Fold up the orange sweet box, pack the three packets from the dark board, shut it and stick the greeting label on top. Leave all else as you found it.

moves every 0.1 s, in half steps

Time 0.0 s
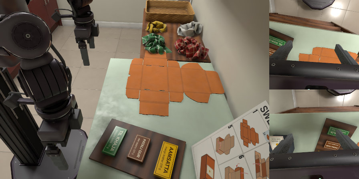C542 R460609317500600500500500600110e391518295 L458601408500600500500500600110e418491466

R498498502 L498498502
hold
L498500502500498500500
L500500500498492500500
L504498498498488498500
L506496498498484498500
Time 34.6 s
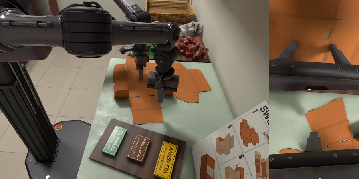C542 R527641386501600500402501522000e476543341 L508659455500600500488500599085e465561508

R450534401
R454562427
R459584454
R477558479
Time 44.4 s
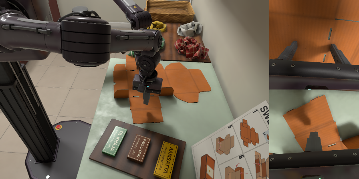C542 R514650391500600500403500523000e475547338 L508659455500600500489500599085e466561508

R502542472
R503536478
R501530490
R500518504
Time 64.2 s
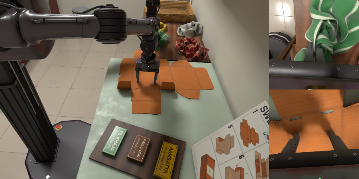C542 R516659438500600500401500513075e482558380 L527650541500600498600499493004e457556524

L498500506
L498500504
R498520494 L498498504
L496498504502500500500
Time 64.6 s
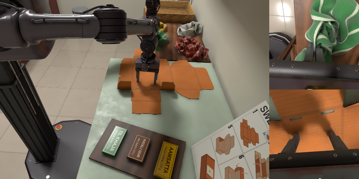C542 R516659438500600500401500513075e482558380 L526650542500600498600500493004e457556524

L496500506
R498520492 L498500506
L498500506
L496498506502498502500
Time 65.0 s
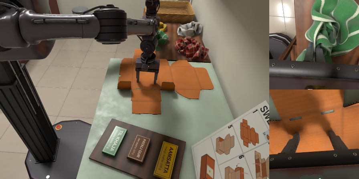C542 R516659438500600500401500513075e482558380 L526650543500600498600500493004e457557524

L496498506
L496500508
L497500510
L497498510
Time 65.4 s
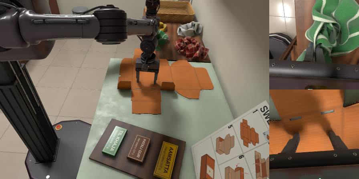C542 R516659438500600500401500513075e482558379 L526651544500600498600500493004e458557523

L495498512504498500500
L495498514
hold
hold
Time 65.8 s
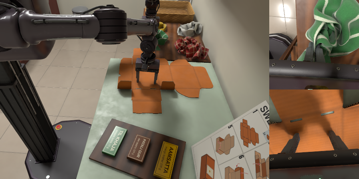C542 R516659438500600500401500513076e482558380 L526651545500600498600500493004e458557524

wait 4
L498496508
R497520490 L499494510
L497494512
R497520488 L497492514
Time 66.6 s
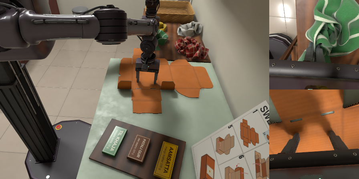C542 R516659438500600501401500513076e482558379 L526650546500600498600500493004e458557523

R497520486 L497492514
L497492516
R497520484 L497492518
L497492518
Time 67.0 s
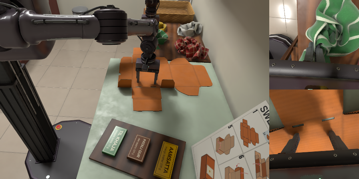C542 R517659437500600501401500513076e482558379 L526649548500600499600500494004e458557523

R497520484 L496494504
L496492504
R497520482 L496492506
L496494508
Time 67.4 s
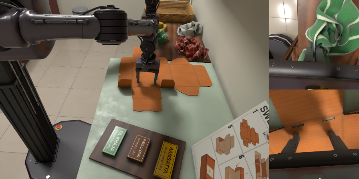C542 R517659437500600501401500513076e482558378 L526649549500600498600500494004e458557523

R497522480
hold
hold
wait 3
R497518482 L498502498
